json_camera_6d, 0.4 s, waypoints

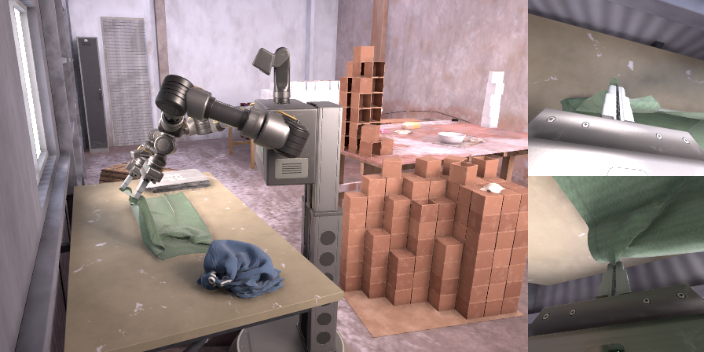R -661 47 1946, -59 81 2, 32 26 -91, 3. L -459 69 1489, -51 86 2, -39 -25 89, 3. Base. Camera 1467, 0 -96 -27
{"right": {"position": [-0.661, 0.047, 1.946], "rotation": [0.742, 0.529, 0.411, 0.323, 0.256, -0.911], "gripper": 0.003}, "left": {"position": [-0.459, 0.069, 1.489], "rotation": [-0.766, -0.445, -0.464, -0.389, -0.253, 0.886], "gripper": 0.003}, "base": [0.000, 0.000, 0.000]}

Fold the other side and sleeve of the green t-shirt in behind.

{"right": {"position": [-0.684, 0.052, 1.936], "rotation": [0.724, 0.541, 0.427, 0.343, 0.254, -0.904], "gripper": 0.000}, "left": {"position": [-0.525, 0.077, 1.463], "rotation": [-0.781, -0.418, -0.464, -0.392, -0.250, 0.885], "gripper": 0.000}, "base": [0.000, 0.000, 0.000]}
